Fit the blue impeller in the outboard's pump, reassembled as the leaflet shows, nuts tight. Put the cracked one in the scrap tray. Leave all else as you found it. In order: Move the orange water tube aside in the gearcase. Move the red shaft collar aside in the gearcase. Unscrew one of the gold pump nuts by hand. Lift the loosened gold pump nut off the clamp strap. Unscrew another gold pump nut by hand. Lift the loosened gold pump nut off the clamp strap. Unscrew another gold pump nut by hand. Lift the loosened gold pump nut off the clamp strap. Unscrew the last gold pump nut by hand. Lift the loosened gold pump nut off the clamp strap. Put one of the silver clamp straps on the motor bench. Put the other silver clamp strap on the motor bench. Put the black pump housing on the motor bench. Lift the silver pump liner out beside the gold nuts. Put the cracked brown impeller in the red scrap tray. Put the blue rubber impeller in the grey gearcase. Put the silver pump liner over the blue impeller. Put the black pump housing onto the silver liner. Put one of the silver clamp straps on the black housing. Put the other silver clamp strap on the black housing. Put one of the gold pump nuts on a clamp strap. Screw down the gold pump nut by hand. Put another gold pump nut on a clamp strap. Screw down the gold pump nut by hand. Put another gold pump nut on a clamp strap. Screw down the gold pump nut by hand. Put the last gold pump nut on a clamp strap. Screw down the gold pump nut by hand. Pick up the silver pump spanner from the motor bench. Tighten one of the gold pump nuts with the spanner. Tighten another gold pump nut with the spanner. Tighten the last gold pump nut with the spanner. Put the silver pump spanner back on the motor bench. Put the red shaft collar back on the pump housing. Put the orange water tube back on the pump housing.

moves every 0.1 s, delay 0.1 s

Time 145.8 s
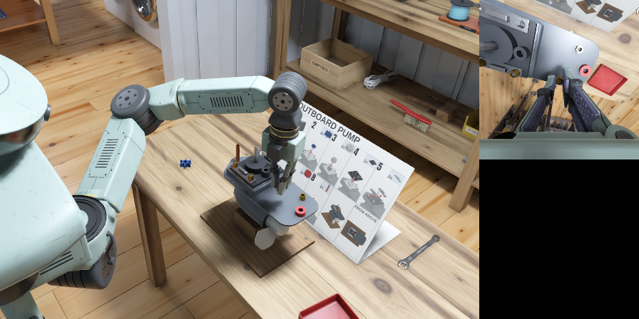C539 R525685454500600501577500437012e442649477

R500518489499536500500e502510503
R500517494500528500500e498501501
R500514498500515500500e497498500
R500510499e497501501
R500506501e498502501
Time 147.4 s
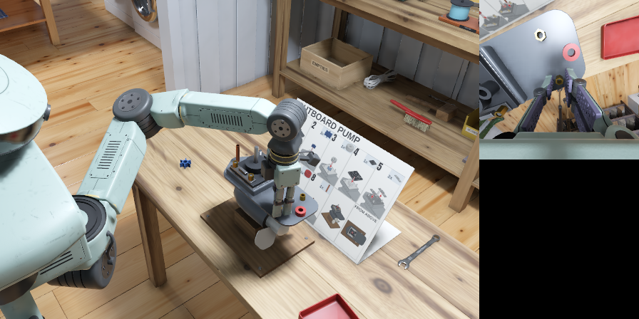C539 R525696449500600500527500404020e442652478

R497482503500515500500
R494486507500530500500
R491488511500540500500e490498501
R488487514500547500500e487496501
R487486515500551500500e484491499
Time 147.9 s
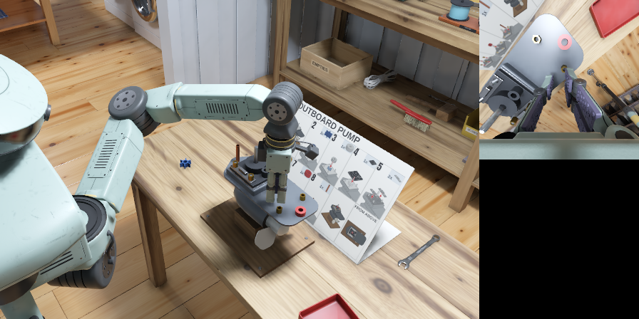C539 R522687452500600500479500402020e440650478

R487488516500551500500e486495500
R487490517500551500500e485495500
R487491517500551500500e486498501
R485492517501552500500e484496500
R485494517500552500500e484498500
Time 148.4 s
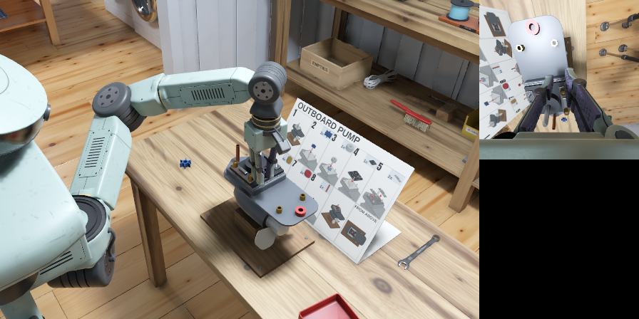C539 R515681461501600500408501462020e431648478

R486498517500549501500e484497499
R488503516500545501500e487503501
R492509510501537500500e489500500
R496513505501527500500e492500500
R499514501500515500500
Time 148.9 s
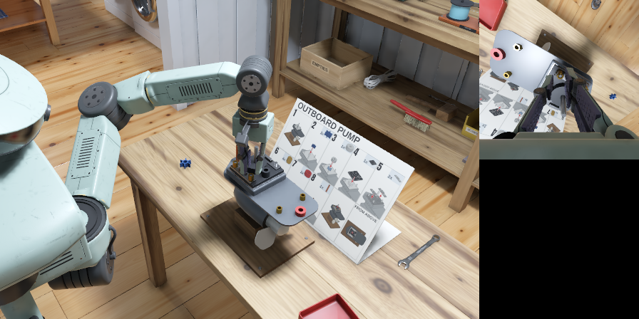C539 R509682469500600500409500541020e423647478

R500513500
R500508500
hold
hold
R500500500500497500488
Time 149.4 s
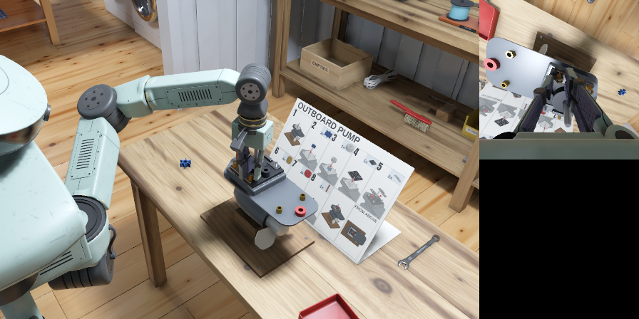C539 R508687469500600500413500548020e422649479

R500500500500491500500
R500500500500472500500
R500500500500453500500
R500500501500443500500
R500500501500441500500
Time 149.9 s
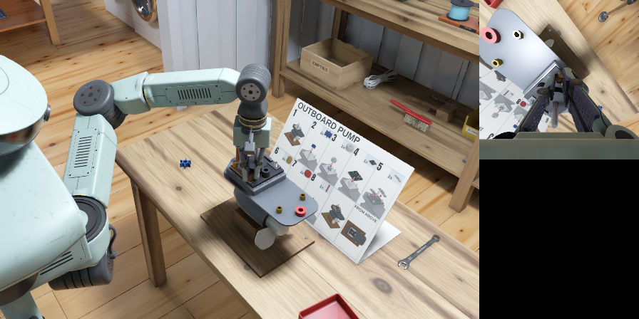C539 R508687469500600500400500500013e421646477

R500500501500441500495e498489495
R500500500500442500500e500500500
R500500500500441500500e500500500
R500500500500442500500e501502501
R500500500500442500500e500498499
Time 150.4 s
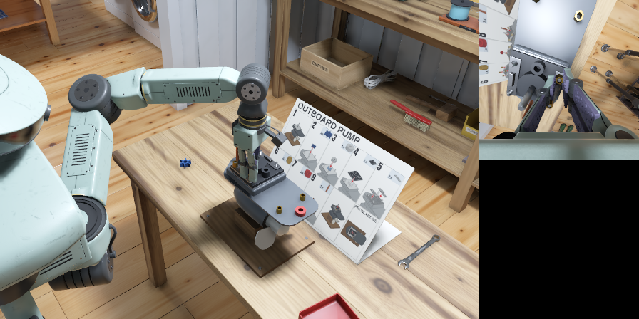C539 R508687469500600500446500416012e419641475

R500500500500441500500e500500500
R500500500500442500500e500498499
R500500500500442500500e500501501
R500500500500442500500e500502501
R500500500500446500510e500502501
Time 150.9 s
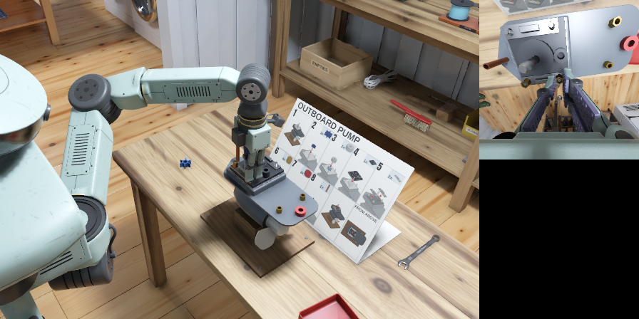C539 R508687469500600500559500419012e419641475

R500500500500469500507
R500500500500497500500
R500500500500526500500
R500500500500548500500
R500500500500556500500
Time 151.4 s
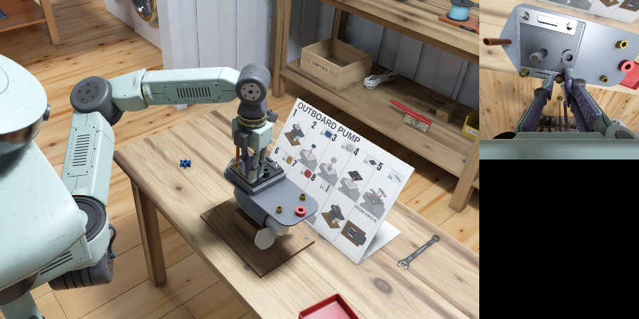C539 R508687469500600500575500434019e420643476

R500500500500559500500
R500500500500558500500e503506502
R501501500500558500500e501500500
R500500500500558500500e500498499
R500500500500557500500e501501500
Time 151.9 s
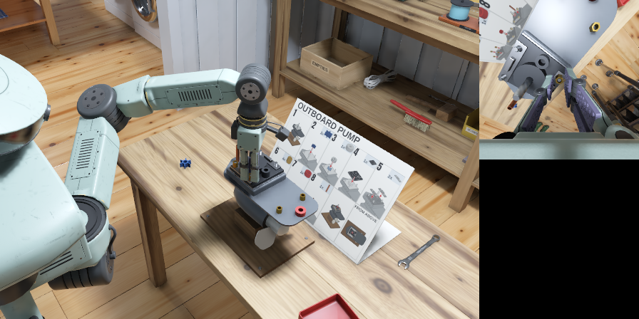C539 R508687469500600500476500403019e422649479

R500500500500558500500e500499500
R500500500500558500500e500500500
R500500500500559500500e499498499
R500500500500557500500e500501500
R500500500500558500500e500499500
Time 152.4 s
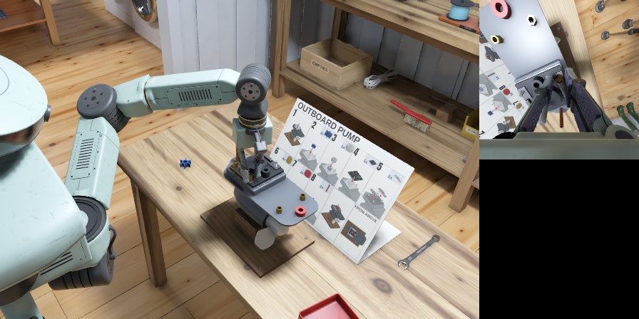C539 R508687469500600500401500488019e422649479

R500501500500553500489
R500500500500531500500
R500500500500503500500
R500500500500474500500
R500500500500452500500e494481493
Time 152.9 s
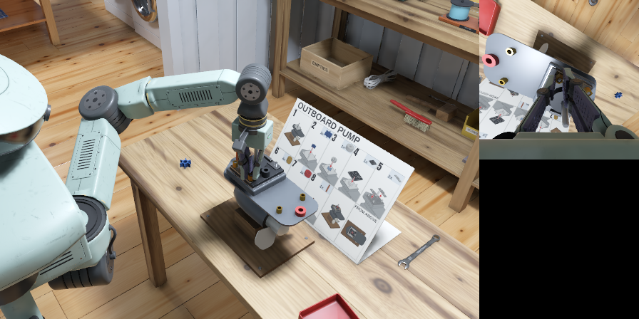C539 R508687469500600500407500538012e422651479

R500500500500444500500
R500500500500443500496
R500500500500443500500e498489495
R500500500500442500500e499494497
R500500500500441500500e500500500
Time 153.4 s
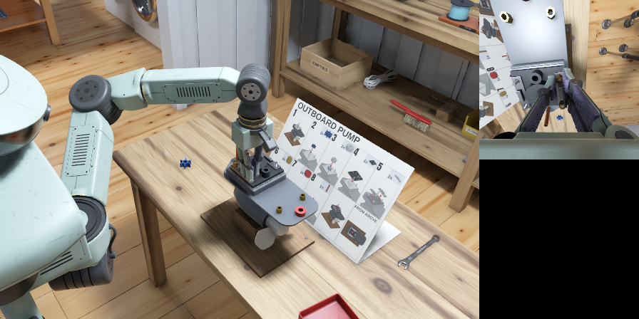C539 R508687469500600500422500438012e420642476

R500500500500442500500e500497499
R500500500500442500500e500500500
R500500500500442500500e500500500
R500500500500442500500e500500500
R500500500500441500500e500502501
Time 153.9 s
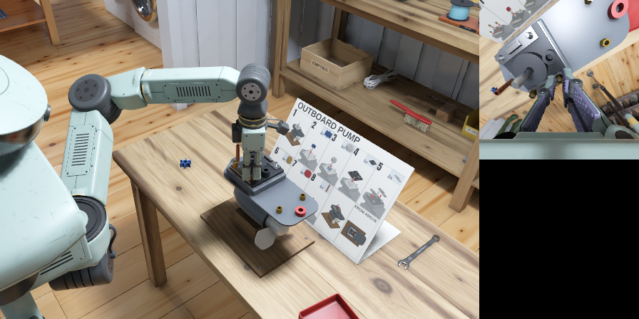C539 R508687469500600500509500400012e420641475

R500500500500443500500e500500500
R500500500500445500500e501504502
R500500500500466500500e501507503
R500500500500488500500
hold
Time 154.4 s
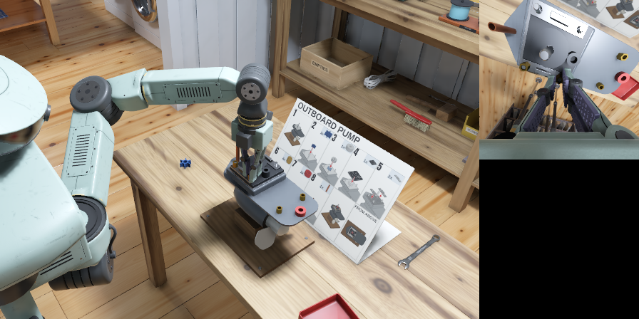C539 R508687469500600500587500450012e420642476

hold
R500500500500503500510
R500500500500510500507
R500500500500529500500
R500500500500548500500
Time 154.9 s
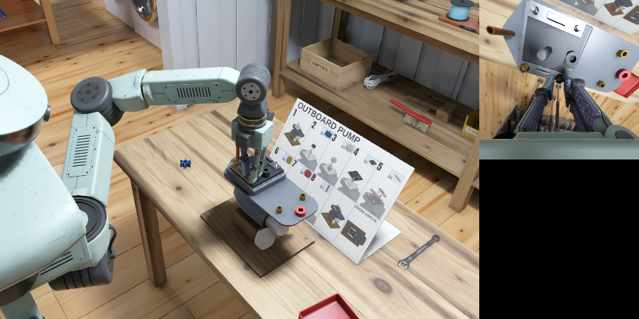C539 R508686469500600500580500440019e420643476

R501500500500556500500
R501501501500557500500e503510504
R500500500500559500500e502505502
R500500500500558500500e499497499
R500500500500559500500
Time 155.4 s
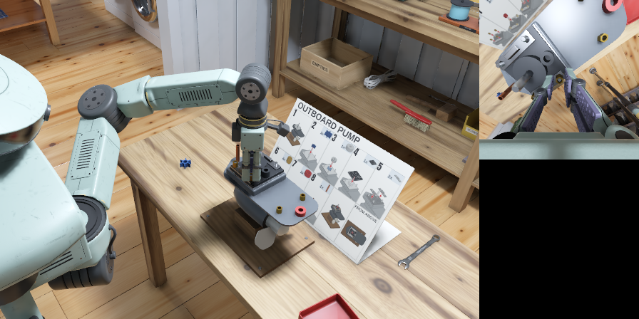C539 R508686469500600500488500401019e422650479

R500500500500558500500e499498499
R500501500500558500500e500500500
R500500500500558500500e499497499
R501500500500559500500e500502501
R500500500500558500500e499497499
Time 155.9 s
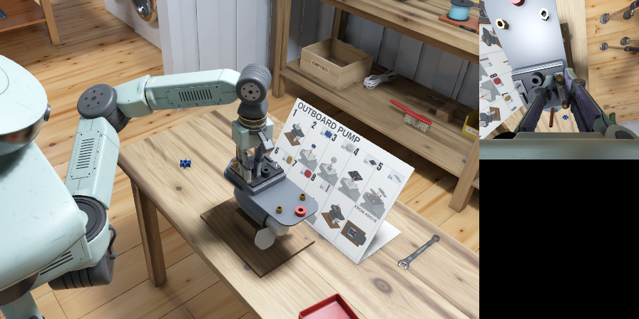C539 R508687469500600500406500466019e422649479

R500500499500558500500e500500500
R500500500500554500490e499497499
R500500500500532500500e498492497
R500500500500503500500
R500500500500473500500
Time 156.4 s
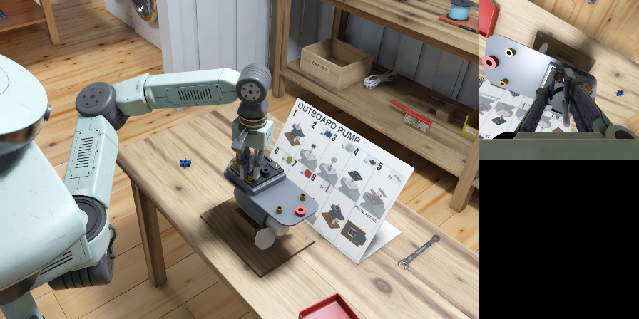C539 R508687469500600500411500545013e421647478

R500500500500452500500
R500500500500444500500
R500500500500441500495e498491496
R500500500500442500504e499495498
R500500500500442500500e500500500
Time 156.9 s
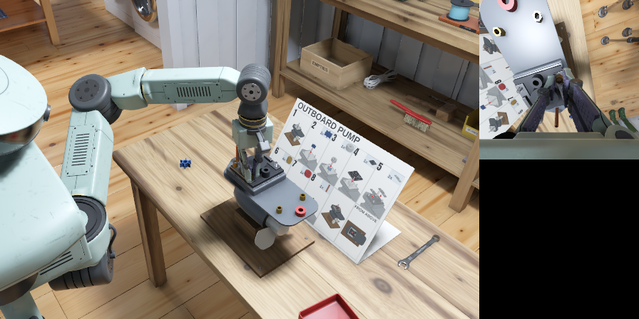C539 R508687469500600500410500457012e420641475

R500500500500441500500e500501500
R500500500500442500500e499500500
R500500500500442500500e500502501
R500500500500442500500e499500500
R500500500500443500500e500502501
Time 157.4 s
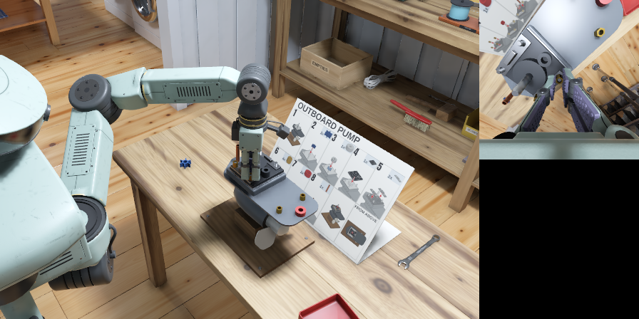C539 R508687469500600500499500400012e420641475

R500500500500442500500e499501501
R500500500500442500500e500501500
R500500500500447500510
R500500500500469500507
R500500500501496500500
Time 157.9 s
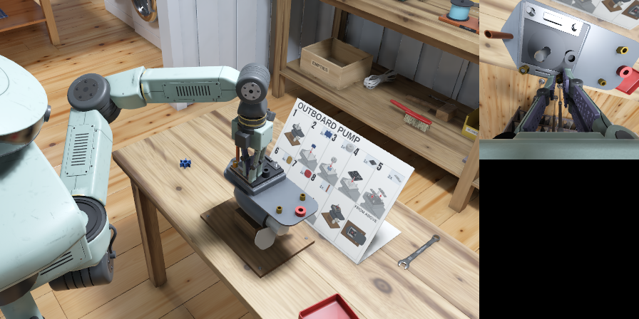C539 R508687469500600499581500441013e419640475

R500500500500526500500
R500500500500548500500
R501500501500557500500
R500500500500557500500
R500500500500557500500e504515506
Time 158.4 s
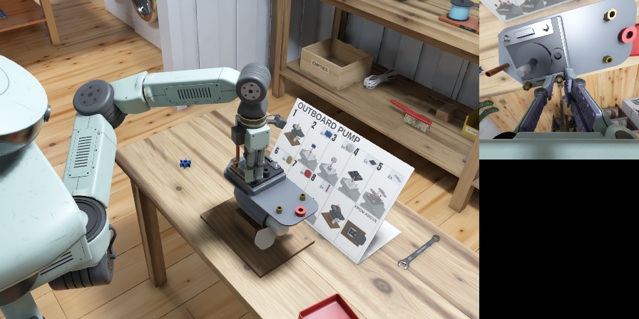C539 R508686469500600500531500405019e421645477

R500501500500559500500e502507503
R500501500500559500500e501502501
R500500500500558500500e500500500
R501500500500559500500e500500500
R501500500500558500500e500498499
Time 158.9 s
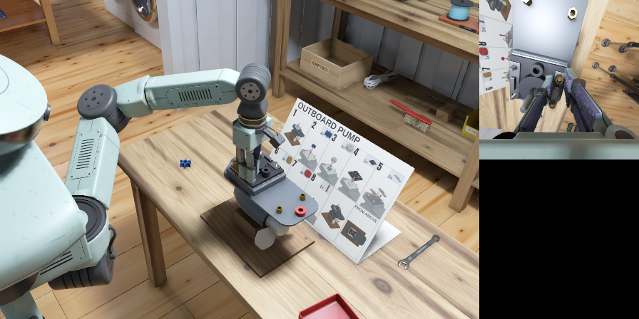C539 R508687469500600500430500429019e422650479

R500500500500559500500e499500500
R500500500500558500500e499500500
R500500499500558500500e499499500
R500500499500554500500e499497499
R500500500500533500500
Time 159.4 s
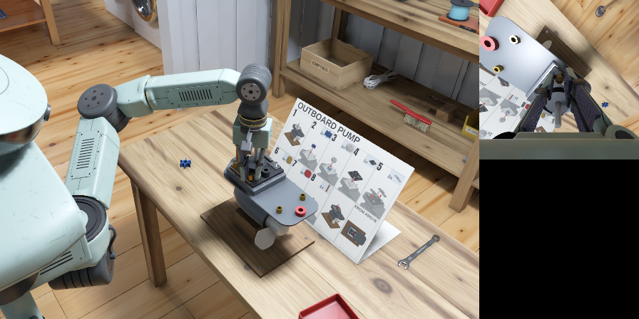C539 R509687469500600500405500530019e422649479

hold
hold
hold
R500500500500497500489
R500500500500491500500
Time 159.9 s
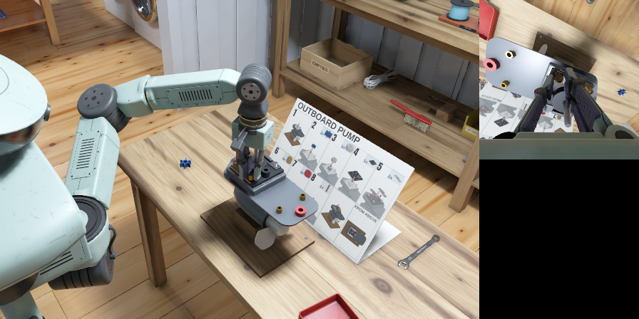C539 R508687469500600500412500548019e422649479

R500500500500472500500
R500500500500452500500
R500500500500444500500
R500500500500442500495e496486494
R500500500500441500500e497491496
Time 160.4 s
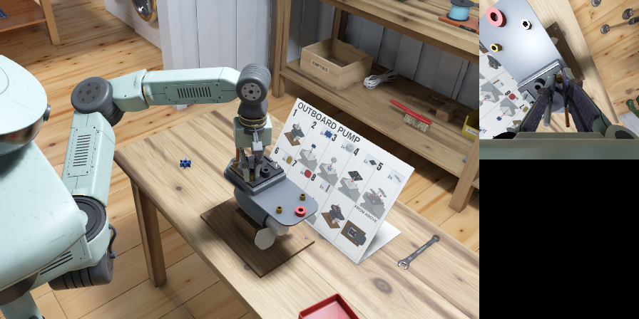C539 R508687469500600500401500488012e420643476

R500499500500442500504e499496498
R500499500500442500500e499497498
R500499500500442500500e500502501
R500499500500442500500e500500500
R500499500500443500500e500501501
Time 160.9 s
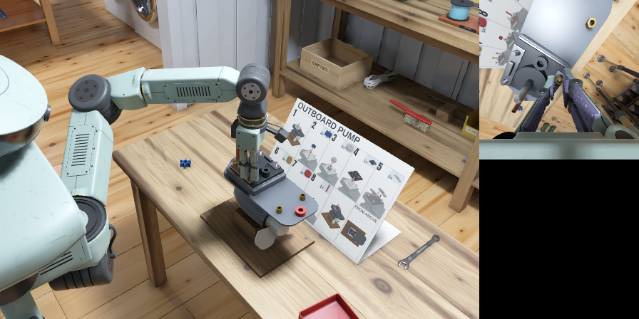C539 R508687469500600500477500403012e419641475

R500499500500443500500e501502501
R500499500500441500500e500500500
R500499500500442500500e500498499
R500499500500446500510e500498499
R500499500500469500507
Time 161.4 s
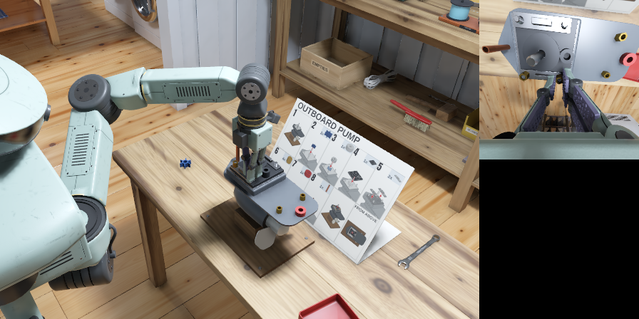C539 R508687469500600500575500434012e419641475

R500500500500497500500
R500501500500526500500
R501501500500548500500
R500500500500556500500
R500500500500558500500
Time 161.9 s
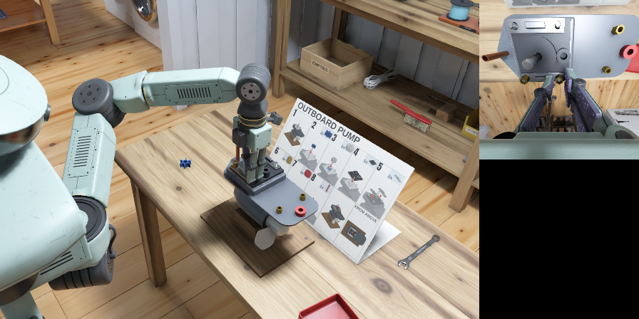C539 R508686469500600500550500413019e420645477

R500500500501557500500e503508503
R501501500500558500500e502505502
R500500500500558500500e500497499
R500500500500559500500
R500500500500557500500e499498499
